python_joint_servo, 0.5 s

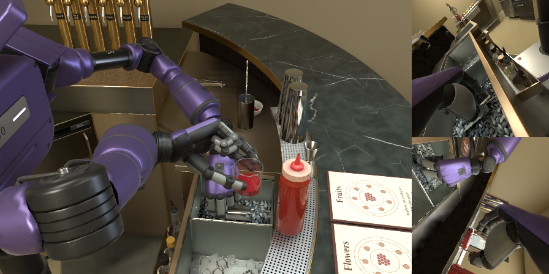R joints 111 3 -112 114 -159 74 -144, 749 148 1170, 90 -23 -36, 24 97 -1, 74, tips 26 29 218, 41 129 220, 11 129 219, -18 75 98, -39 73 89. L joints 66 62 -90 101 103 -43 -61, 642 373 763, 8 3 -100, -11 99 2, 9, tips 27 -63 218, 42 -98 219, 11 -98 219, -17 -75 98, -39 -74 89. Torso joints 518. Camera 790 -719 1926, -14 80 -59, 99 15 -3
right.servo_j([1.938, 0.048, -1.956, 1.984, -2.769, 1.289, -2.513])
right.gripper.move(0.074)
right.move_thumb(0.026, 0.029, 0.218)
right.move_index(0.041, 0.129, 0.220)
right.move_middle(0.011, 0.129, 0.219)
right.move_ring(-0.018, 0.075, 0.098)
right.move_little(-0.039, 0.073, 0.089)
left.servo_j([1.156, 1.084, -1.579, 1.761, 1.796, -0.744, -1.066])
left.gripper.move(0.009)
left.move_thumb(0.027, -0.063, 0.218)
left.move_index(0.042, -0.098, 0.219)
left.move_middle(0.011, -0.098, 0.219)
left.move_ring(-0.017, -0.075, 0.098)
left.move_little(-0.039, -0.074, 0.089)
torso.move(0.518)

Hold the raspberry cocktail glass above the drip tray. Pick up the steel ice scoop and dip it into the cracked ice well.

right.servo_j([1.938, 0.049, -1.956, 1.985, -2.770, 1.289, -2.513])
right.gripper.move(0.059)
right.move_thumb(0.027, 0.059, 0.213)
right.move_index(0.040, 0.114, 0.216)
right.move_middle(0.011, 0.115, 0.215)
right.move_little(-0.038, 0.072, 0.090)
left.servo_j([1.183, 1.193, -1.626, 1.961, 1.544, -0.573, -0.932])
left.gripper.move(0.001)
left.move_thumb(0.029, -0.090, 0.209)
left.move_index(0.039, -0.086, 0.215)
left.move_middle(0.010, -0.082, 0.211)
left.move_ring(-0.018, -0.075, 0.098)
left.move_little(-0.038, -0.074, 0.089)
